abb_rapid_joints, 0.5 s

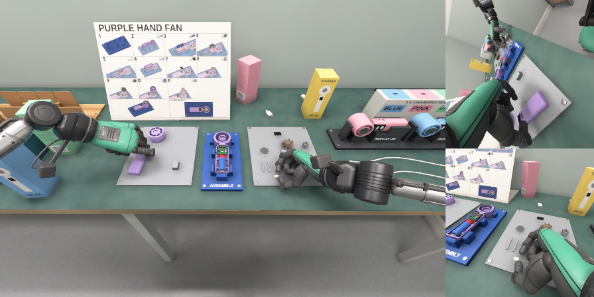R joints 86 76 -108 127 27 -26 99, 451 -147 3, 4 55 -83, 100 -3 3, 6, tips 17 32 106, 18 62 108, 6 43 74, -10 40 66, -22 39 59. L joints 37 61 -31 102 98 -62 -84, 511 238 24, 39 -7 -92, 8 100 -4, 28, tips 16 -17 107, 16 -77 107, 6 -44 74, -10 -40 66, -21 -39 59. Torso joints 210. Base. Head 0 39. Camera 156 0 450, 66 0 -75, 0 -100 0
T_ROB_R: MoveAbsJ [86.1,76.1,-108.0,127.3,26.6,-26.4,99.0], vmax, fine, tool0;
T_ROB_R: g_MoveTo 6.0;
T_ROB_R: Set_thumb [17.1,31.9,106.3];
T_ROB_R: Set_index [17.9,62.4,108.4];
T_ROB_R: Set_middle [6.2,43.4,73.8];
T_ROB_R: Set_ring [-10.0,40.0,66.4];
T_ROB_R: Set_little [-21.6,39.4,59.4];
T_ROB_L: MoveAbsJ [36.5,61.4,-31.4,101.9,98.0,-62.3,-84.2], vmax, fine, tool0;
T_ROB_L: g_MoveTo 28.0;
T_ROB_L: Set_thumb [16.3,-17.1,106.9];
T_ROB_L: Set_index [16.2,-76.7,107.3];
T_ROB_L: Set_middle [6.5,-43.5,74.0];
T_ROB_L: Set_ring [-9.6,-39.8,65.6];
T_ROB_L: Set_little [-21.5,-39.0,59.4];
Set_torso [210.4];
Set_base [0.0,0.0,0.0];
Set_head [0.0,39.0];

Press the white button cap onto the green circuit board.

T_ROB_R: MoveAbsJ [85.8,75.9,-108.2,126.9,26.8,-25.9,99.2], vmax, fine, tool0;
T_ROB_R: g_MoveTo 6.4;
T_ROB_R: Set_thumb [17.2,31.7,106.0];
T_ROB_R: Set_index [17.9,62.2,108.3];
T_ROB_R: Set_middle [6.1,43.6,73.2];
T_ROB_R: Set_ring [-9.8,39.9,66.2];
T_ROB_R: Set_little [-21.5,39.3,59.4];
T_ROB_L: MoveAbsJ [36.6,61.3,-31.5,101.8,97.9,-62.4,-84.2], vmax, fine, tool0;
T_ROB_L: Set_thumb [16.3,-17.3,106.9];
T_ROB_L: Set_index [16.3,-76.8,107.3];
T_ROB_L: Set_middle [6.5,-43.5,74.1];
T_ROB_L: Set_ring [-9.6,-39.8,65.7];
T_ROB_L: Set_little [-21.3,-39.1,59.4];
Set_base [0.0,-0.1,0.0];
